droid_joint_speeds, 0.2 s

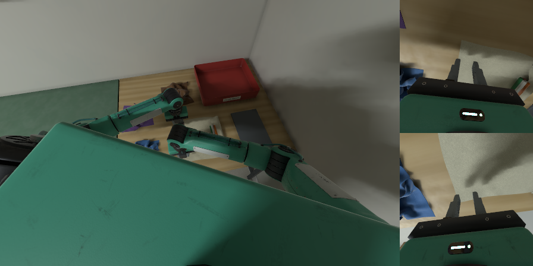R joints 43 -6 -93 84 43 -88 63, 344 181 41, 0 0 -100, 49 -87 0, 30. L joints 23 39 -46 98 44 -88 69, 504 272 38, -1 0 -100, 49 -87 -1, 29. Torso joints 787. Base. Head 18 62. Camera 116 22 779, 44 14 -88, 31 -95 0

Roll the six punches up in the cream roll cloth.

[-0.07, -0.04, -0.04, -0.13, -0.06, 0.09, -0.03, 0.73, -0.02, -0.04, -0.02, -0.12, -0.04, 0.09, -0.05, 0.74, 0.000, 0.000, 0.000, 0.00, 0.00, 0.00]
